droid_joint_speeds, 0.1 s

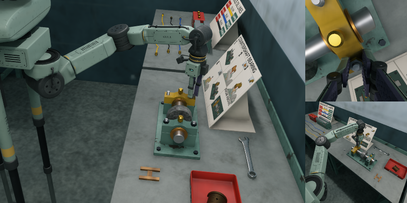R joints -50 105 79 76 -103 -104 -1, 796 107 985, 0 0 -100, 47 88 0, 18. Torso joints 618. Base. Camera 683 -1016 1651, -3 84 -55, 99 8 6

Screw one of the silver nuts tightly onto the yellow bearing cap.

[0.04, -0.13, -0.14, -0.05, 0.15, -0.10, 2.05, 1.00, 0.001, 0.000, 0.000, 0.00]
